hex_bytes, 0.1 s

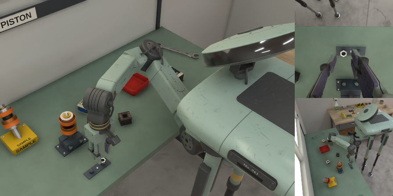R -115 908 686, 0 100 0, -70 -1 -71, 37. Base. Camera 978, 3 69 73, 100 -4 0

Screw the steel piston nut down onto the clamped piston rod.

800800850800800800B01800800800
